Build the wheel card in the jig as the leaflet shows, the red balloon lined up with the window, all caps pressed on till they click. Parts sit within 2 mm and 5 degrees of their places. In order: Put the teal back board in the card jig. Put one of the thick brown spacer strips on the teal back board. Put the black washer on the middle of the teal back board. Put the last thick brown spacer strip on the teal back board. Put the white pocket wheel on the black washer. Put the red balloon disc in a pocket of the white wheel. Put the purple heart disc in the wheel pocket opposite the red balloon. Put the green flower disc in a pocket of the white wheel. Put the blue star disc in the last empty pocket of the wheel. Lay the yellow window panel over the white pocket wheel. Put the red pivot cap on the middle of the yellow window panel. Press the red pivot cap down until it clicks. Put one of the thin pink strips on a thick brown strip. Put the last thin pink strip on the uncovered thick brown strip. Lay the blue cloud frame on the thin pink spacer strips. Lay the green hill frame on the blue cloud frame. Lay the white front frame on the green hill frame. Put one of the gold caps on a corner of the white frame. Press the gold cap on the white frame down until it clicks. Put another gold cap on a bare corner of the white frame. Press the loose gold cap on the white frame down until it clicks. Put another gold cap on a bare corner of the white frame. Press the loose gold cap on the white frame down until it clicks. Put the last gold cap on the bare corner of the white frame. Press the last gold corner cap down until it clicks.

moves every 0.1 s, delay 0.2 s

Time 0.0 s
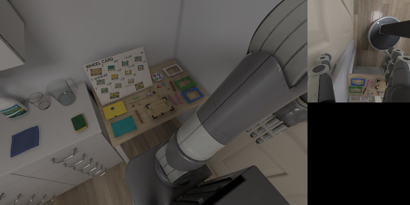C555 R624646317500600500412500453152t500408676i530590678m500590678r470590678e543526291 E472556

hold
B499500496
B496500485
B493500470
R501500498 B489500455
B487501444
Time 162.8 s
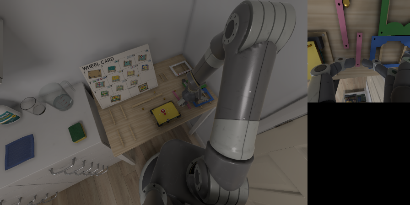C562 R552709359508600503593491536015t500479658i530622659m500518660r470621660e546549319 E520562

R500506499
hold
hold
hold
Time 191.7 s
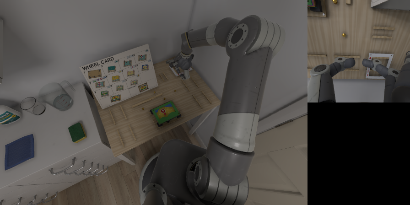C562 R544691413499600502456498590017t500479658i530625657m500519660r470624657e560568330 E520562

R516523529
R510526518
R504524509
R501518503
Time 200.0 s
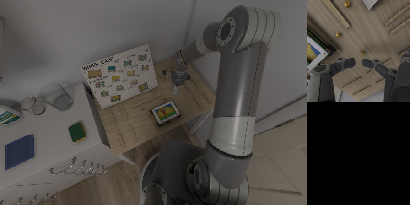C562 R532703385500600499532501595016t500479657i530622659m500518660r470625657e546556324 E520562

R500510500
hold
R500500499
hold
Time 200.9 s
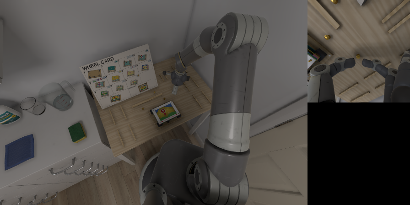C562 R533707386500600500532500595016t500479657i530622659m500518660r470625657e546560327 E520562

R500510501
R501505500
hold
R500500499
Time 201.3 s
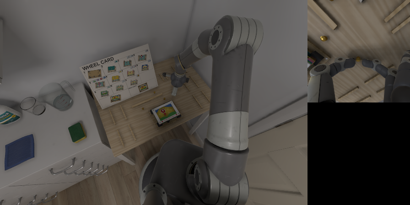C562 R533711386500600500533500595016t500479657i530622659m500518660r470625657e546562329 E520562

hold
Rt500504500i500502498m500496500
R500501500t500505500m500495500
hold
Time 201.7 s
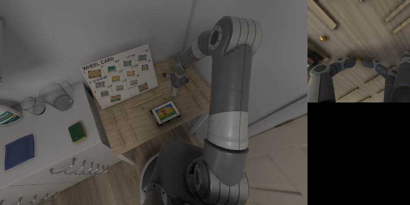C562 R533711386500600500533500595015t500479657i530622659m500518660r470625657e546562329 E520562

R500501500t500504500i500503497m500495500
Rm500495500
Rt500503500m500495500
Rt500499500i500503498m500498499r500498501
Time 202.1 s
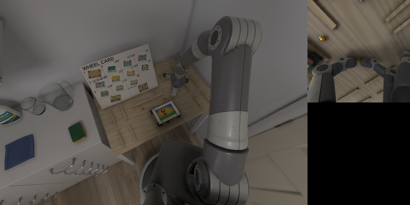C562 R533712386500600500533500595005t500484658i530621660m500513660r470625657e546563329 E520562

Ri500501499r500495504
Ri500499500r500494505
R500498500t500502499i500497502m500498499
R500495500i500495504m500498499r500496504
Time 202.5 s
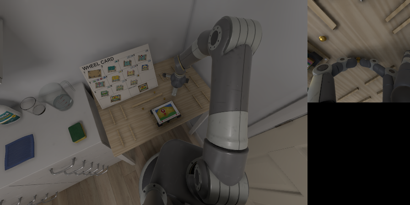C562 R533712386500600500533500595005t500483658i530622659m500512660r470622659e546563329 E520562

R500490500r500497503
R500485499i500496503r500497502
R499477496r500501499
R497471492
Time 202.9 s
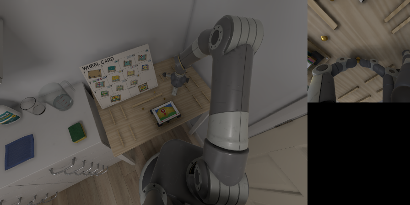C562 R533709386500600500532500595005t500483658i530617663m500512660r470618663e546560327 E520562

R493470479r500499500
R488474467
R486484461
R486494460
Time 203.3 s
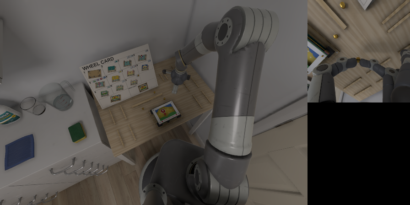C562 R529695377500600501533499595005t500483658i530615664m500512660r470616664e544548317 E520562

R487500465
R490501471
R493504480
R496507488
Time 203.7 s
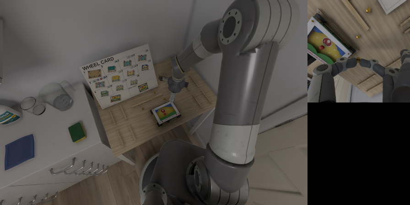C562 R524694363500600501533499595005t500483658i530615664m500512660r470615664e540541310 E520562

R498505495
hold
hold
hold
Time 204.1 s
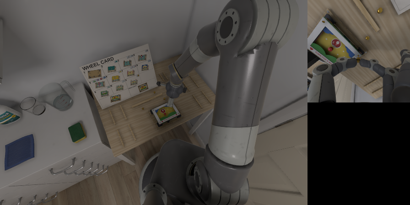C562 R523696358500600500532500595005t500483658i530615664m500512660r470615664e539541310 E520562

R500503501
R500505501
R501506500
R501506500
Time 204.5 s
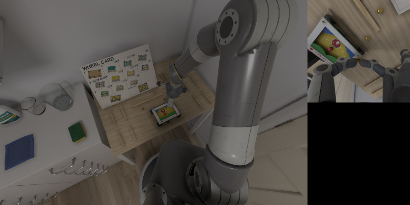C562 R523697358500600500533500595005t500483658i530615664m500512660r470615664e539542311 E520562

R500507500
R500507500
R500506500
R500506500
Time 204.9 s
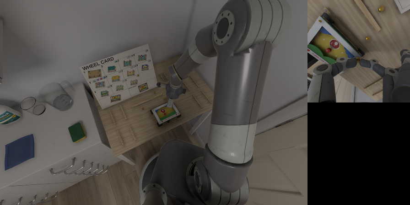C562 R523700358500600500533500595005t500483658i530615664m500512660r470615664e538544313 E520562

hold
hold
hold
Rt500501500
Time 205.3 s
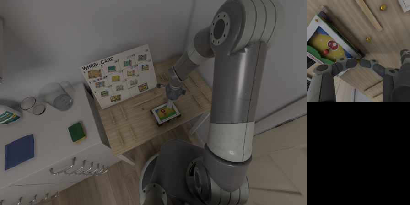C562 R523701358500600500533500595005t500483658i530615664m500512660r470615664e538545314 E520562

Rm500499500
Rt500499500m500501500
Rt500498500m500502500
Rt500496500m500504500
Rt500496500m500504500
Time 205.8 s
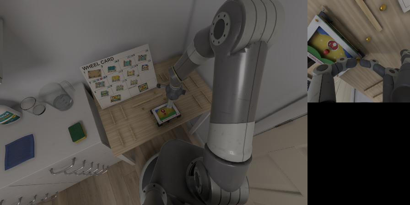C562 R523702358500600500533500595007t500482658i530615664m500513660r470615664e538545314 E520562

Rt500498500i500504497m500504500r500504497
Ri500506495m500503500r500507495
Ri500507494r500508494
Ri500506495r500506495
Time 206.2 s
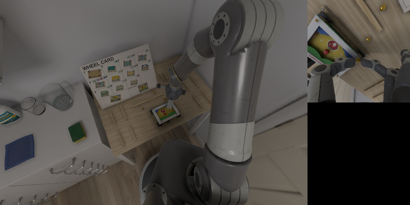C562 R523702358500600500533500595014t500480658i530618662m500517660r470618662e538545314 E520562

R500498500i500504497
R500495500r500502498
R500493499i500501499
R500495499
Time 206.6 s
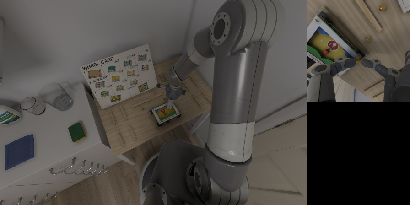C562 R523700358500600500533500595015t500480658i530624657m500518660r470624657e538544314 E520562

hold
Rr500501500
hold
Rt500504500m500496500
Rt500505500m500495500
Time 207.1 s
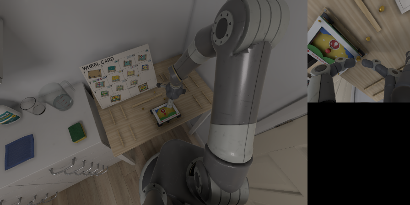C562 R523699358500600500532500595015t500480658i530624657m500518660r470625657e538544313 E520562

Rt500505500
Rt500501499m500498499
Rt500505497i500497503m500491495r500497503
Rt500500499i500500501m500498499r500499500
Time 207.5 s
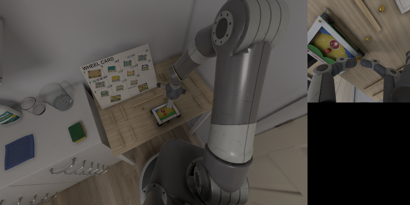C562 R523699358500600500533500595005t500484658i530624657m500513659r470625657e538544313 E520562

Rt500504498i500496503m500493497r500497502
Rt500500502i500501499m500503503r500502498
Rt500501500i500499501m500498500r500500501
Rt500499502i500503497m500504503r500502498
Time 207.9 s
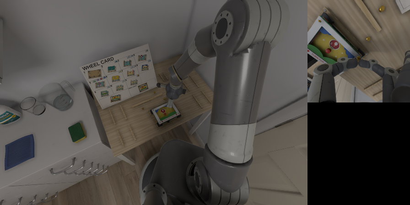C562 R523699358500600500533500595000t500486656i530621659m500508657r470622659e538544313 E520562

hold
R500502500r500501498
R500504500i500501499r500503497
R501506500r500503497
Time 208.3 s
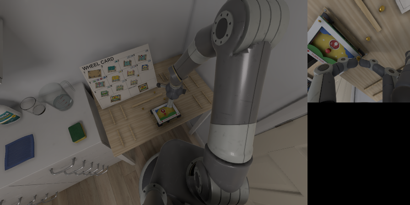C562 R523700358500600500533500595003t500485658i530624657m500512660r470620661e538544313 E520562

R500507500
R500510500r500503497
R500513501r500503497
R500516501t500500501i500499501m500498500r500506495
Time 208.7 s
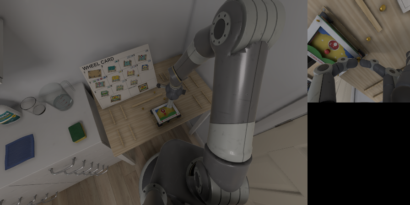C562 R523701359500600500533500595004t500485657i530624656m500512659r470618662e538545315 E520562

R500518501t500502501i500498502m500496500r500504496
R500518501i500497503r500503497
R500518501i500496503
Rt500503503i500496504r500496503
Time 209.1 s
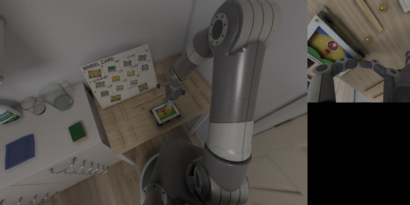C562 R522702359500600501533499595005t500484653i530623658m500513656r470621660e538546316 E520562

Ri500496504
Ri500496503
Ri500497502
R500515500t500502502i500500499m500497502
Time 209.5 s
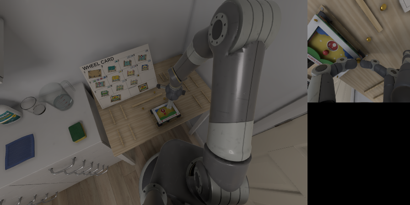C562 R522702359500600501533499595005t500484653i530617663m500513655r470617663e538546316 E520562

R500505500t500501501i500503498m500498501
R500494500t500499500i500502499m500499500r500501500
R500490500t500500499e505494494
R500488500t500499500i500501499m500502500r500502498e505493494
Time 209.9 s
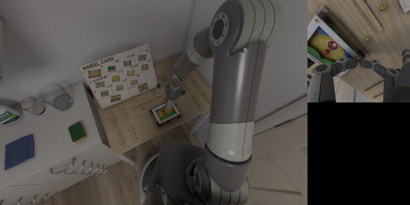C562 R523701358500600500533500595004t500484654i530620661m500512656r470618663e538545314 E520562

R498488503500502500500t500498503i500503497m500504503r500503497e501494494
R492488509500505500500t500497504i500504496m500505504r500505496e497496496
R483494518500512500500t500496503i500504497m500505503r500503497
R478503525500517500500t500497502i500503498m500503502
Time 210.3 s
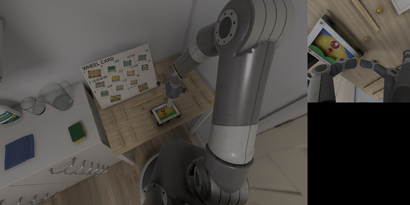C562 R520695361500600500538500592010t500482656i530622659m500516659r470618663e539542311 E520562

R481515522500514500500m500502501r500505496
R487523514500509500500r500504497
R494523506r500505496
R499518502501501500500r500505496
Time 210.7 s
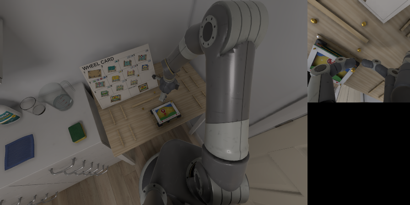C562 R513701369500600500554500584014t500480657i530624657m500518660r470619662e532549318 E520562

R500510501r500505496
R500503500i500501499
hold
hold
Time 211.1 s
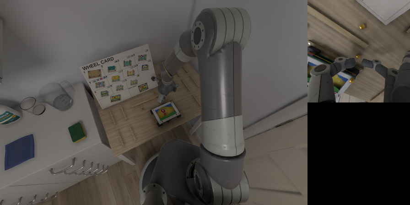C562 R513706369500600500555500583015t500480657i530624658m500518660r470624658e530553321 E520562

R500505500500501500500
R500510499
R500512500
R501510500
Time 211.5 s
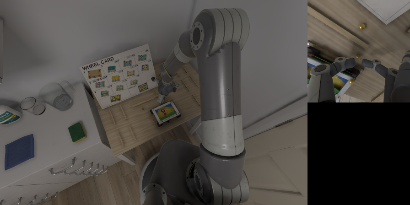C562 R513709369500600500556500583015t500480657i530623658m500518660r470625657e530554322 E520562

R501506499
R500502500
hold
hold
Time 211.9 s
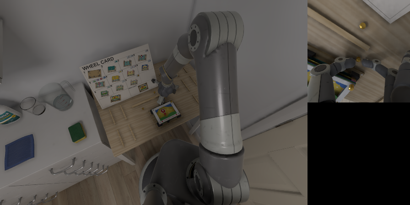C562 R513711369500600500556500583015t500480657i530623658m500518660r470625657e529556324 E520562

R500501500t500504500m500496500
Rt500505500
R500501500m500495500
Rt500504500m500495500
Rt500503500m500495500
Rt500499500m500499500
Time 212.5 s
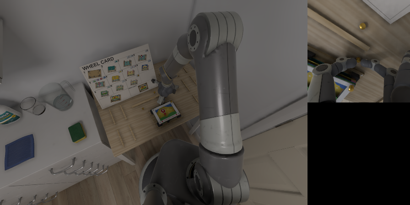C562 R513712369500600500556500583007t500484657i530623658m500514660r470625657e529556324 E520562

Ri500499500m500499499r500497502
R500500500t500500499i500498501r500496504
R500498500t500502500i500498502m500498499r500494505
R500495500r500494505
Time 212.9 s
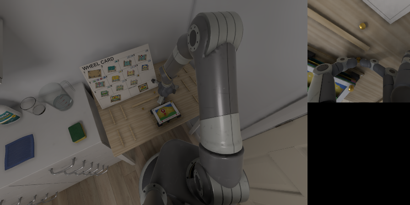C562 R513712369500600500556500583005t500483658i530621660m500512660r470623658e529556324 E520562

R500490500i500502498r500496503
R500485499t500501499i500501499r500497502
R498476496m500497499
R494469491
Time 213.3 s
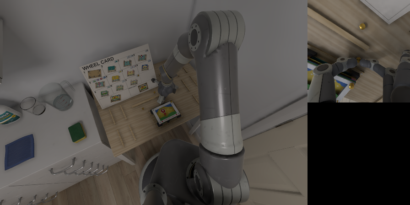C562 R513708369500600501556500583005t500484658i530619662m500512660r470617663e530553321 E520562

R485470479
R476476468
R472486464
R472495463
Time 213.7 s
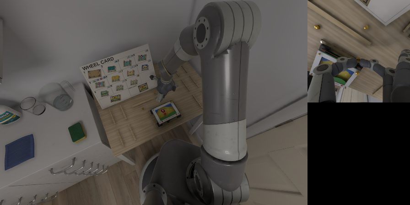C562 R508696363500600501556499583005t500484658i530617664m500512660r470616664e527543311 E520562

R476500467
R480501474
R487504482
R492507490
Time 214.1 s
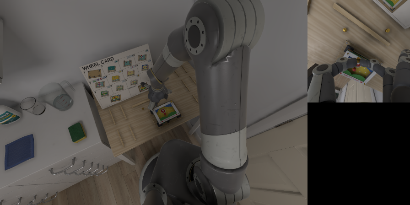C562 R496694348500600501556499583005t500484658i530617664m500512660r470616664e520539304 E520562

R497506495
hold
hold
hold
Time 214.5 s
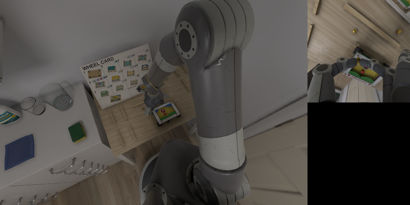C562 R493696343500600500556499583005t500484658i530617664m500512660r470616664e518539304 E520562

R500502500
R500505500
R500506500
R500506500
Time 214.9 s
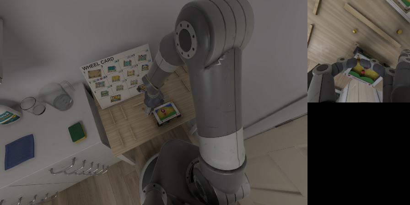C562 R493697344500600500556500583005t500484658i530617664m500512660r470616664e517540305 E520562

R500506500
R500507500
R501507500
R501506500
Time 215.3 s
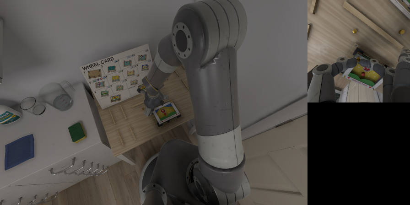C562 R493700344500600500556500583005t500484658i530617664m500512660r470616664e516542307 E520562

R500503500
Rt500502499r500499501
hold
hold
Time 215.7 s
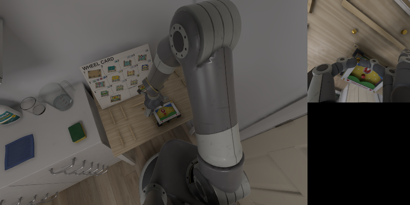C562 R493701344500600500556500583005t500484658i530617664m500512660r470616664e516543308 E520562

Rt500501500i500501499m500499500
Rt500499500i500501500m500499500r500501499
Rt500498500m500502500
Rt500497500i500501499m500503500
Rt500495500m500505500
Rt500497500i500501500m500505500
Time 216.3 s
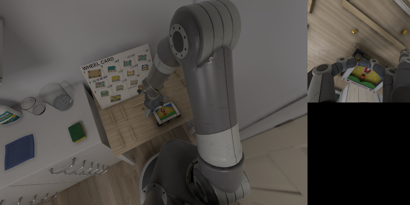C562 R493701344500600500556500583006t500483658i530616664m500512660r470616664e516543308 E520562

Ri500504497r500504497
Ri500505496r500506495
Ri500505495r500507495
Ri500504496r500505496
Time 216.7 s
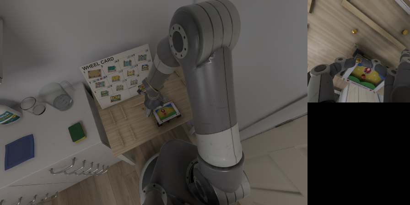C562 R493702344500600500556500583014t500479658i530620661m500517660r470619662e516543308 E520562

R500497500i500503497r500503497
R500493500i500505496
R501492500t500501500r500501499
hold
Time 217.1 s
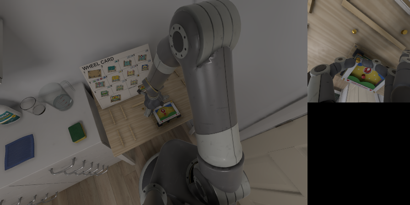C562 R493701344500600500556500583015t500479658i530620661m500518660r470623658e516542307 E520562

hold
hold
Rt500505500m500495500
hold
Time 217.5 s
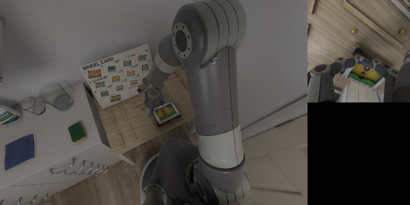C562 R493699344500600500556500583014t500480658i530625657m500518660r470625657e517541306 E520562

hold
Rt500501499i500499501m500498499
Rt500505498i500496503m500492496r500495504
Rt500500499i500499500m500498499r500500501
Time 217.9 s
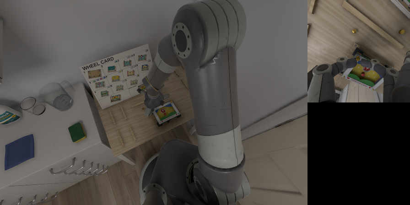C562 R493699344500600500556500583005t500484658i530625657m500513660r470624657e517541306 E520562

Rt500503498i500497502m500493497r500496504
Rt500500501i500503498m500503502r500503498
hold
hold
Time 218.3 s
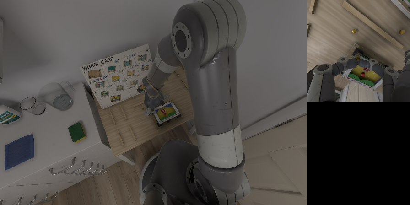C562 R493699344500600500556500583000t500486656i530622658m500508657r470623659e517541306 E520562

R500501500
R500503500m500501501
R500505500
R500507499
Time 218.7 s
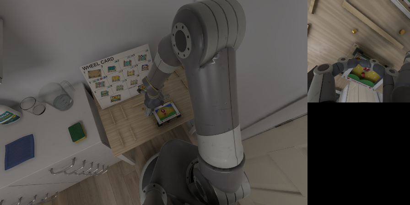C562 R493700344500600500556500583002t500486658i530625657m500512660r470624658e516542307 E520562

R500508499
R501511500t500499502
R501514500t500497502
R501516500t500499502i500499501m500496499r500499501
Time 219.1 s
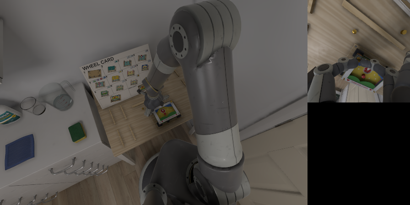C562 R493702344500600501556499583002t500487655i530625657m500513659r470624658e515543308 E520562

R501517500i500497503r500497502
R500517500t500500504i500496504r500496503
hold
Rr500496503
